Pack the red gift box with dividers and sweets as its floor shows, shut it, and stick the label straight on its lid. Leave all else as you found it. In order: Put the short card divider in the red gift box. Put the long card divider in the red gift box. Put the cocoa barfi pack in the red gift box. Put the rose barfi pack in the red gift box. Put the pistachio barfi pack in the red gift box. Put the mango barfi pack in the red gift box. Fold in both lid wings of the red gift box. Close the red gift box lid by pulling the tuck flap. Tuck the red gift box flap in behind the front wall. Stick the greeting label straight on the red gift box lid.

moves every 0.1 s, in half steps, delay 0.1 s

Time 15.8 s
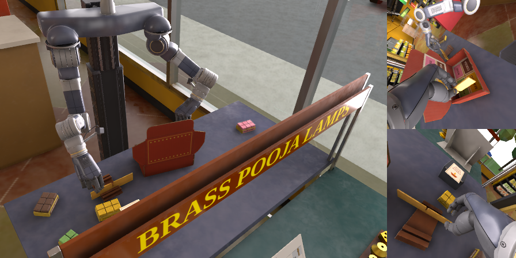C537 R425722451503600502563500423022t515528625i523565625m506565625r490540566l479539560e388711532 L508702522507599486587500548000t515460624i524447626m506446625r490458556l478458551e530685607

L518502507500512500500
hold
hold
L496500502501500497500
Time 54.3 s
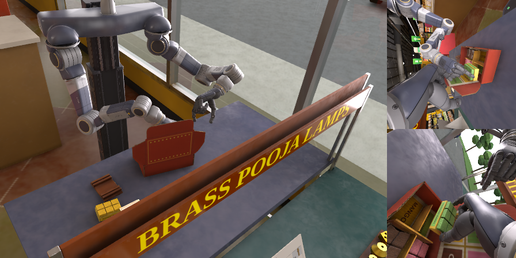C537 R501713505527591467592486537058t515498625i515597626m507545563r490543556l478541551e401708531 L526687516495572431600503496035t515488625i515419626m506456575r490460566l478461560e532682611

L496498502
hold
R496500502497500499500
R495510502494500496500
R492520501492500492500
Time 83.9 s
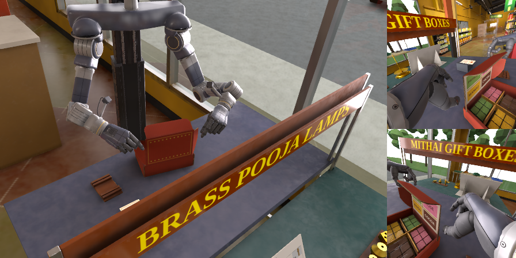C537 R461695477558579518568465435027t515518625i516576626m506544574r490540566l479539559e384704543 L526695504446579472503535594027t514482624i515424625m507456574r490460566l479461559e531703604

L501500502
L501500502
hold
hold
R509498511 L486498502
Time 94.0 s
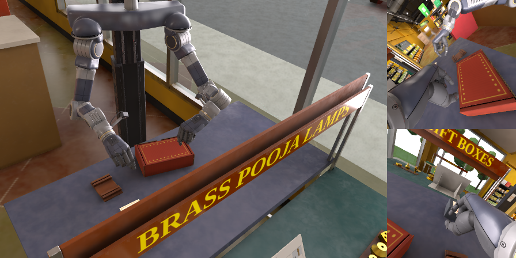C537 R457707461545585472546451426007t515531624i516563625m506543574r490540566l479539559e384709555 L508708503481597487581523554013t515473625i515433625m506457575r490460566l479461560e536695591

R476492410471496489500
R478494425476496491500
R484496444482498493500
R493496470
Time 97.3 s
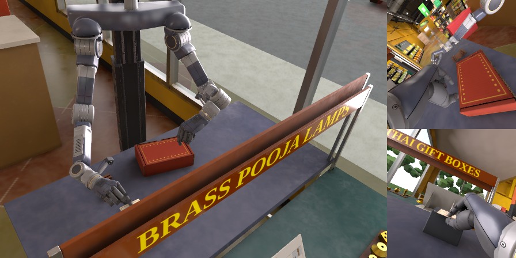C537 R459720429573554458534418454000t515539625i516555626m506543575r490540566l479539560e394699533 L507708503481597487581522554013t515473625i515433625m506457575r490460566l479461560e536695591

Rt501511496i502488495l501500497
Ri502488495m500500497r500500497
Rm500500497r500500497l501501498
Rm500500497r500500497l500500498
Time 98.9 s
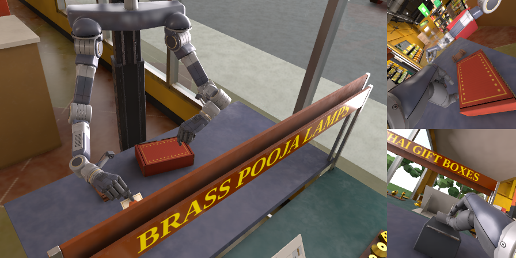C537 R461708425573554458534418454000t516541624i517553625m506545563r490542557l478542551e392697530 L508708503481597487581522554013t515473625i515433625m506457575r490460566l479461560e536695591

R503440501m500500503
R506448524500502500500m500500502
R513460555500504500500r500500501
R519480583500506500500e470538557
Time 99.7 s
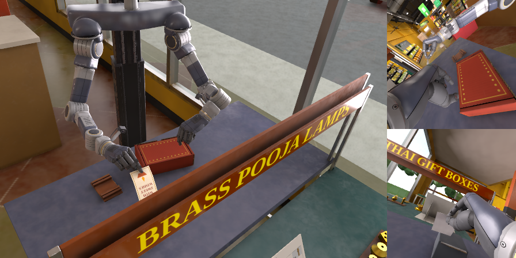C537 R468696449570554453530418451000t516541624i516553625m506544566r490542559l479541553e383705546 L507708503481597487581523554013t515473625i515433625m506457575r490460566l479461560e536695591

R525502602500506500500t501507497i502491497l500501498
R525502602500506500500t501508497i502490496m500500498r500501498
R524502601500506500500
R524504599500508500500
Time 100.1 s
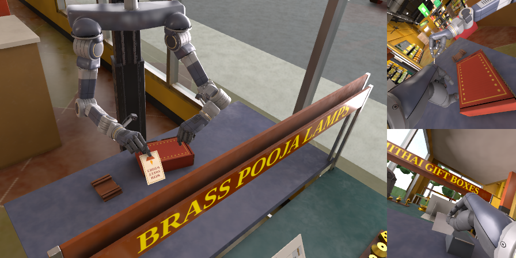C537 R473696471567554449527418450000t516542624i517552625m506544564r490543557l478542552e387713567 L507708503481597487581522554013t515473625i515433625m506457575r490460566l479461560e536695591

R524504599500508500500m500501499
R524504601500506500500
R524506601500506500500
R524506599500506500500
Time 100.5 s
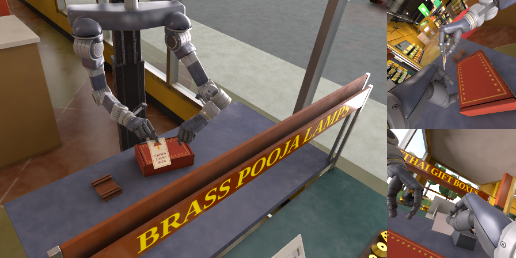C537 R478697493564553445524418448000t516542623i517552625m506545563r490543557l478542551e400712595 L508708503481597487581523554013t515473625i515433625m506457575r490460566l479461560e536695591

R521506598500508500500
R516504582500506500500
R512504562500504500500
R506502534t501507498i501493497r500501499l500500499
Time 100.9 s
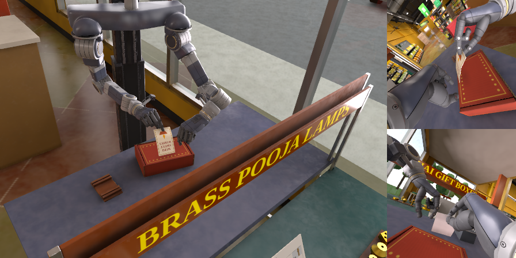C537 R482698512561553442522418447000t516542623i517552625m506546563r490543557l478542551e398705614 L508708503481597487581523554013t515473625i515433625m506457575r490460566l479461560e536695591

Rt500503499i500496499
Rt500502499i500497499m500499501r499500500l500500501
Rm500499502r500499502
R499500503m500499503l501499502
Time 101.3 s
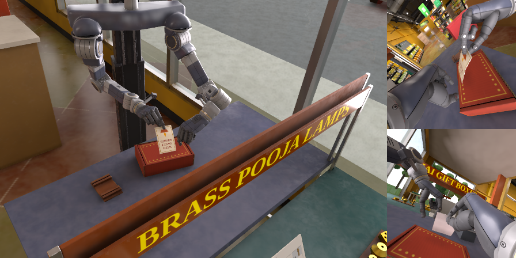C537 R483698515561554441521418447000t516541624i517553625m506545563r490543556l478542551e396704616 L508708503481597487581523554013t515473625i515433625m506457575r490460566l479461560e536695590

R500506496501504497500r500499502l501499502
R504516485503510492500
R505522482502510490500 L491502495503500497500
R503524488501508493500e482518464 L483504490507502490500
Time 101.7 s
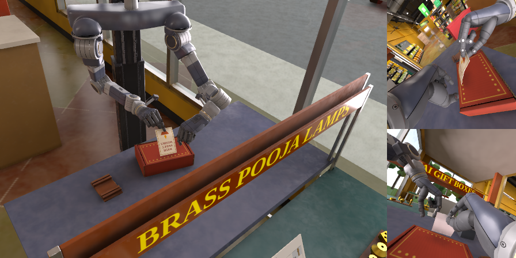C537 R484701513560552439516418445000t516541623i517553625m506544566r490542559l479541553e395705614 L508708503482598487581522554013t515473625i515433625m506457575r490460566l479461560e536695591

R497528499e476510476 L477506486508504488500
R490532513502502499500e472504486 L476506484507504486500
R489534520e469500494 L474506485507504486500
R490534522 L475506487509506485500
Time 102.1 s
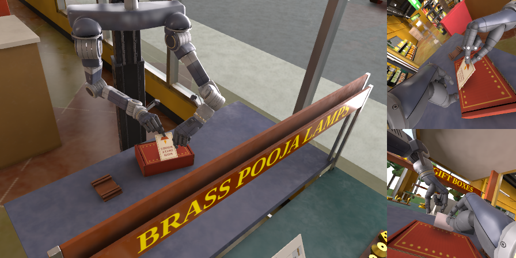C537 R484707513560551438512418444000t516541623i517553625m506544566r490542559l479541553e390707608 L503710500491599494584511553013t515473625i515433625m506457575r490460566l479461560e536692585

R492534521 L473508488507506486500
R491534519 L467514488506504489500
R492534517 L460518493506502493500e492492482
R493532514 L459522501
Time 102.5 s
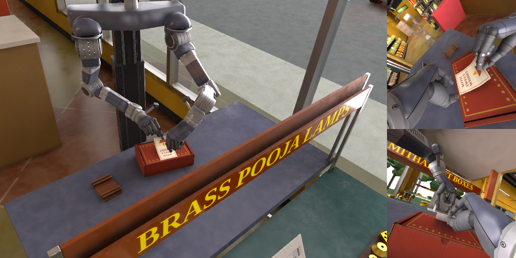C537 R482715517559551438512418444000t516541623i517553625m506544566r490542559l479541553e384707608 L497713497500600500587500550013t515473625i515433625m506457575r490460566l479461560e535688578

R496520511 L467526504
L476530506
L487532506
L493530503
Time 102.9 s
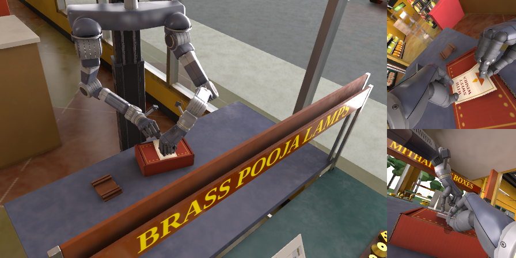C537 R481719519559551438512418444000t515541623i517553625m506544566r490542559l479541553e382707607 L491719498500600501587499550013t515473625i515433625m506457575r490460566l479461560e533690578

L496518502
R500500500t501503500m500500501r500500501 L499516503
Rt500501500i500499500r500500501 L499516503500500500500
Rt500499500i500501500m500500499r500500499 Li500499501
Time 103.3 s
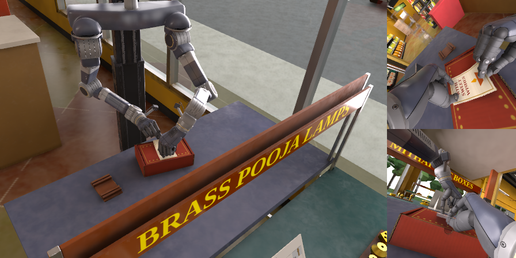C537 R481719519559551438512418444000t515541624i517553625m506544566r490542559l479541554e383707607 L490721498501600500587499550014t515474625i515433625m506457575r490460566l479461560e532691578

Rt500498500i500502500m500500499r500500499
Rt500496500i499503500
Rt500495500i499505500
Lt500499499i499497500
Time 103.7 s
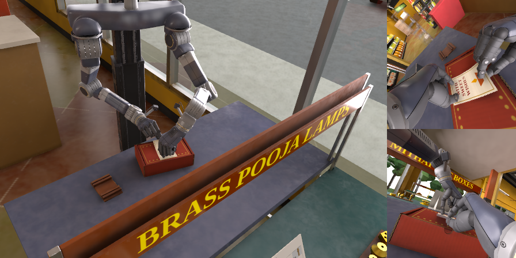C537 R481719519559552438512418444000t515538624i516555625m506544566r490542559l479541554e383707607 L490720498501600500586500550014t515475625i515434625m506457575r490460566l479461560e532691579

Rt501497500
Ri500501500 Li499497501
hold
Lt501494499i501504499m500500499r500500499l500500499
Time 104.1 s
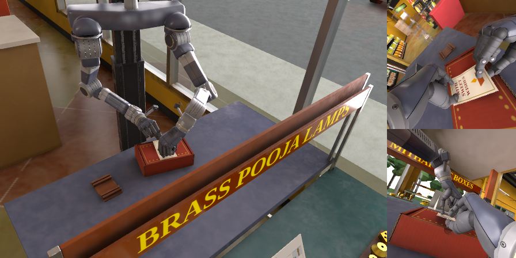C537 R481719518559552438512418444002t515534624i516558625m506544566r490542559l479541554e383707607 L490721498500600500586500550015t515475624i515434625m506457575r490460566l479461560e532691579

R495498513 Lt501487497i501510497m500500497r500500497l500500497
R488498527 Lt502485497i502512497l501500497
R483498540t501500499 Lt501485497i502511497m500500497r500500497
R481496546 Lt499494499i501503499m500500497r500500497l501499497
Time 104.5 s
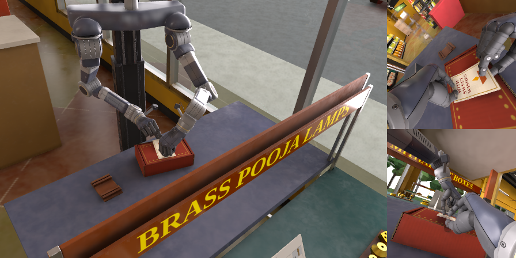C537 R480719522559552438512418444002t515534624i516558625m506544566r490542559l479541554e381706608 L491721498500600500586500550000t518464622i517444622m506457572r490460564l479461557e532691579

R483496540t500499500i500502500m500499503r500499503l500500502 Lt498501501i499496501m500500497
R486498532m500499505r500498503l500499504 Lt498514504i498486504m500500502r500499503l500500503
R491500519i499502500m500500505r500498504 Lt498517504i498487504m500501504l500500503
Rt499499501i499502501m500500505r500499503l501499503 Lt498518504i498486504
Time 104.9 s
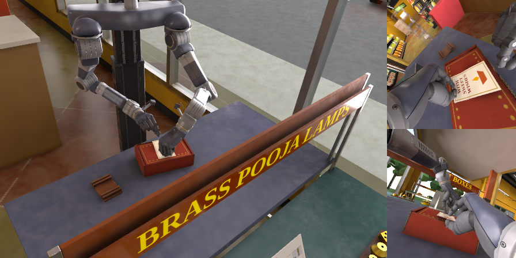C537 R477718530559552438513418444003t515533624i516560625m507543569r490540561l478540556e376702614 L490721498500600500586500550000t517463622i517443623m506457571r490460563l479461557e532691579

Rm500500502l500500502 Lt497518503i497486503m500500502r500500502l500500502
Rm500500502r500500502 Lt497516502i497486502m500499501
Rm500500502r500500502l500500501 Lt497515502i497487502
Li498488502
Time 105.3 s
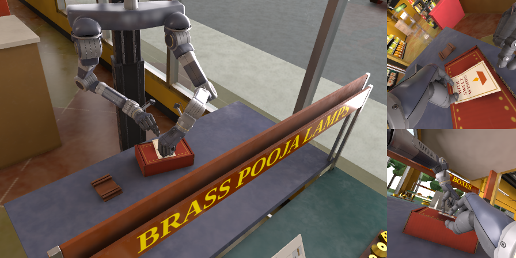C537 R476718530559551438512418444005t515532624i515562626m507543573r490540564l478539559e376701614 L490721498500600500586500550013t515474624i515435625m506457574r490459566l479461560e532691579

R497502499503500501500 Lt498511501
R493506499507500506500 Li499490501
R487508499512500512500 Lt499507501
R482510499515498515500 Lt499505501
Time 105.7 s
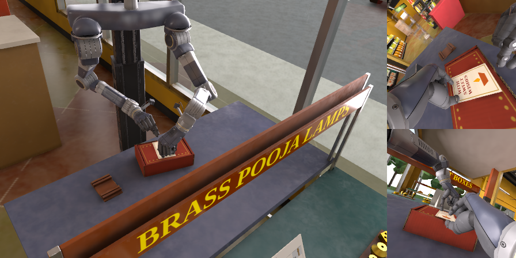C537 R475719530558556440515421441005t515532625i515562626m507543574r490540566l478539559e376701615 L490720498500600500586500550020t514479625i515432625m506456574r490459566l479461560e532691579

R479510498518498516500 Lt499504501
R479512498519498518500 Lt499503501i499494501
R482516499518498516500 Lt499502500i499496501
R486524497515498513500 Lt499501500
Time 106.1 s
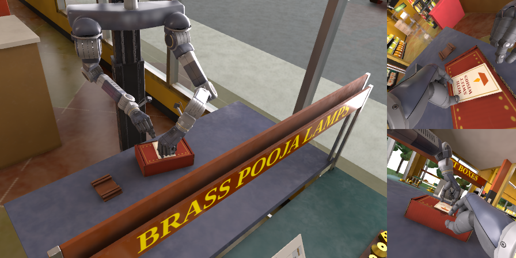C537 R471722530550570449526432431005t515532625i515562626m507543574r490540566l478539559e382694626 L490720498501600500586500550021t514479625i515429626m506456574r490459566l479461560e532691579

R492532491510498509500 Lt500500499i499497501
R499532483506500504500 Lt500499500i499498501
R505524481 L499518507t500498500i500499500
R503510488500500500500 L494516522t500497500i500499500
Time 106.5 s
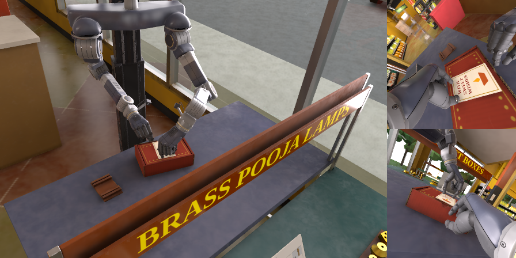C537 R469729528546576455530438427005t515532625i515562626m507543574r490540566l478539559e390693630 L490720498500600499586501550021t514479625i514429626m506457574r490459566l479461560e532691579

L487516536t501496500i500500499
L483516547i500502500
L480516550504500498500t505497500i501503500
Ri500502500 L480514550i501504500
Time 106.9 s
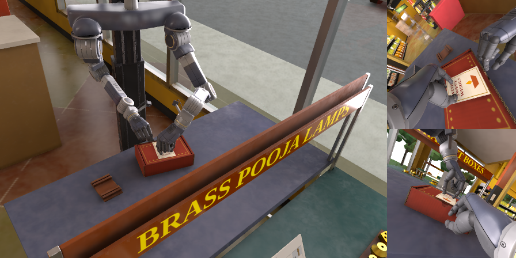C537 R470730527547576455530438427004t515532625i516560625m507543574r490540566l478539559e390694629 L488721504500600499586500551016t511474624i514429626m506457574r490459566l479461560e532694583

Ri500503500 L480514550t507500500
L479516551t507501500i501504499e495522537
L480516550t505501500i501504499
Ri499503501 L485512546t501501500i501503500
